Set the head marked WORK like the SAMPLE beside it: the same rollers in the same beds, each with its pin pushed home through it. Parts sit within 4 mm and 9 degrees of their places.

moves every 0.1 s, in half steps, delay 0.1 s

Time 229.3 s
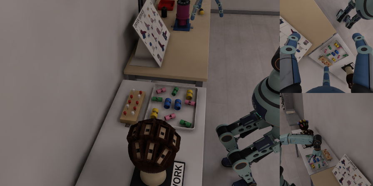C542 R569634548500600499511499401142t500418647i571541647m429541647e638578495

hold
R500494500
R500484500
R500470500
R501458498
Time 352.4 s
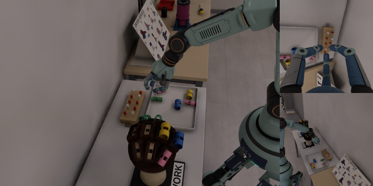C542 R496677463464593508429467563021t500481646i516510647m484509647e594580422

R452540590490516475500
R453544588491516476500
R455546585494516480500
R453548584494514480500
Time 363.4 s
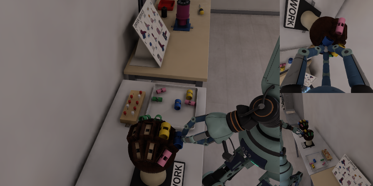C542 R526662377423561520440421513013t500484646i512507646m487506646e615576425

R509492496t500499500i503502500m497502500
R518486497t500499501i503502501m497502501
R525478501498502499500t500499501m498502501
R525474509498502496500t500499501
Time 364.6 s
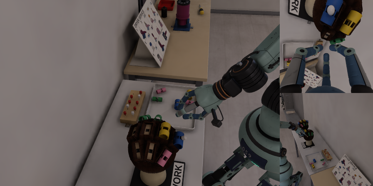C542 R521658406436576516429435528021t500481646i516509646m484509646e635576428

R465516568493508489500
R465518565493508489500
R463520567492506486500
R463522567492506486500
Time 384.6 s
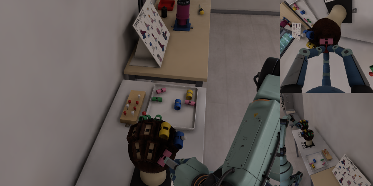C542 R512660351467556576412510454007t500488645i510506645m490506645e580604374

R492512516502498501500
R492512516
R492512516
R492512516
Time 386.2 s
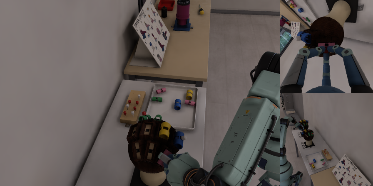C542 R508666359466555576412510453007t500488645i510506645m490506645e579602377

hold
R498500499t500511495i486492492m513492492
R499498497t500501500i499500500m501500500
Rt500498500i502501500m498501500
Rt500497499i503502499m497502499
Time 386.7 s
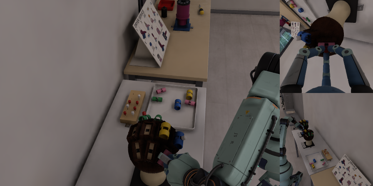C542 R508666358466555576412510453012t500486646i512507646m488507646e579602377

Rm498501499
R502498497
R506492490
R510484480t500499501i502501501m498501501
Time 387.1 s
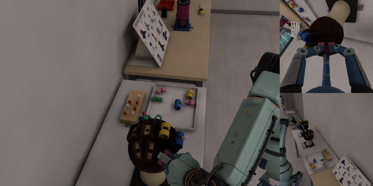C542 R509665357466556576412510453015t500484645i514508645m487507645e580602376

R513472471496502502500t500498501m497502501
R516458467493504503500t500498501i502501501m497502501
R514446481491506504500t500498501m498501501
R508440498489506503500i501501501
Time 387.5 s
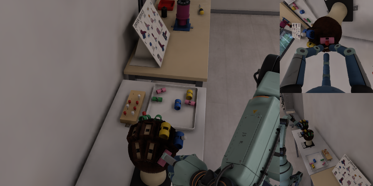C542 R512656351467558574411506455020t500482646i516509646m484509646e581602375

R498440529486508503500
R489444556485508505500
R478454581482510506500
R473466596480512506500
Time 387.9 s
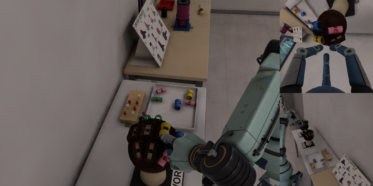C542 R509644365470567568408497462021t500481646i516509647m484509646e584593386

R469480603480514506500
R469492603480514506500
R468502605478514505500
R468510605478516505500
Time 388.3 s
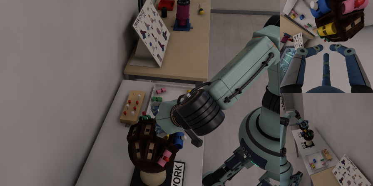C542 R503643385473575560405488472021t500481646i516509647m484509646e588586400

R467518607478518505500
R466524604476518504500
R468528602476518504500
R468532602476518504500
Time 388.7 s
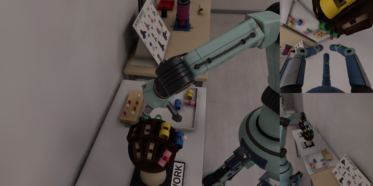C542 R495649411479585548402481491021t500481646i516509647m484509646e590583409

R468538598477518502500
R467542595478520501500
R468548593480520502500
R468552593480520502500
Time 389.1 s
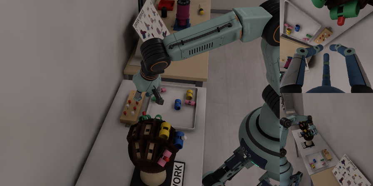C542 R489658429484592537402480507021t500481646i516509647m484509646e585585414

R471554593478520501500
R470556590479520499500
R470560587482520498500
R470566587482520498500
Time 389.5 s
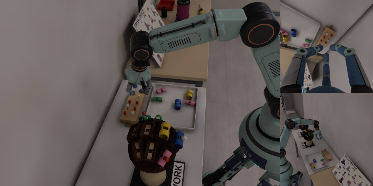C542 R482671449490597524405484525021t500481646i516509647m484509646e574590422

R471568585482520498500
R474570580483520497500
R475574579483518497500
R474578576485518498500
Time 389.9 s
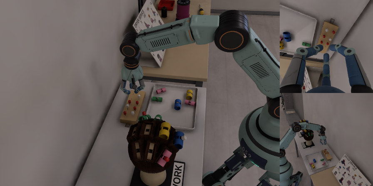C542 R476689469496599510410492543021t500481646i516509647m484509646e560601433

R476580570486518496500
R479580560488514497500
R485576547490512496500
R488572535492510498500
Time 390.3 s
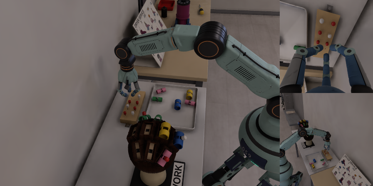C542 R473704480500600502415499553021t500481646i516509647m484509646e550616445

R491562518496506500500
R498550508
R500534500
R501522498
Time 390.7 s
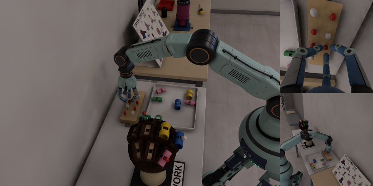C542 R472716482500600500416500555021t500481646i516509647m484509646e546623448

R500510500
hold
R500500500
hold
hold
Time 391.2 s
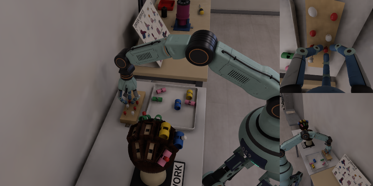C542 R472717482500600500416500555021t500482646i516509647m484509646e546623448

hold
Rt500505500i495497500m504498500
R503498499
Rt500505500i495497500m504498500
Rt500504500i496498500m504498500
Rt500504498i494497497m505497497
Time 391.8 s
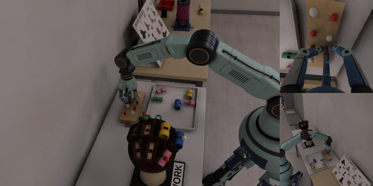C542 R472717482500600500416500555010t500487647i511507647m488507647e546622448

Rt500509495i487492492m512493493
Rt500511493i484491489m515491490
Ri486492491m514492492
R500490500i485492491m514492492
R500476500t500512494i484491489m516491490
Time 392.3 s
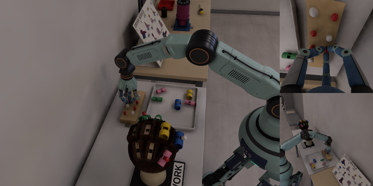C542 R472716482500600500416500555008t500488645i510506646m489506646e547622448

R500458500t500513493i483490488m517490489
R502444497497500501500
R509436485493496503500
R521432470489494503500m518491489
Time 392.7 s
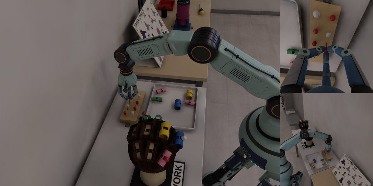C542 R473705481499600498416500554007t500488645i510505646m489506646e550617447

R528428454485492505500
R536428442481488507500t500514492i481489487m519490487
R539430437480488509500t500516491i479488485m521488485
R541432434479488508500t500518489i477487483m523487483
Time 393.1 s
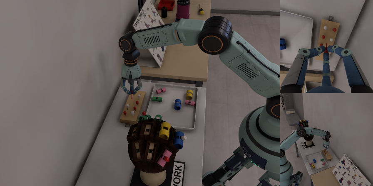C542 R479690471494599487412501548007t500488645i510505646m489506645e560603441

R542438432479486508500
R540440431478486510500
R541438429477486511500i476487482m523487483
R543440430478488512500t500518489
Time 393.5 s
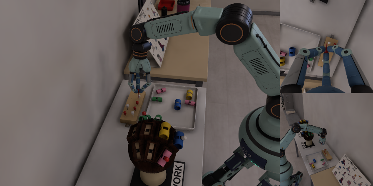C542 R489674453488594469407501538007t500489645i510505646m489506645e572592435

R542442427478488512500
R543442426477486514500m524486482
R541446426478486512500
R542446425480488513500
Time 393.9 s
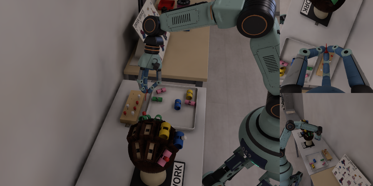C542 R497663439482587455405496530007t500489645i510505646m489506645e585584428

R539452425481490512500
R537456429484490511500
R531466435486492510500
R523476444489494507500
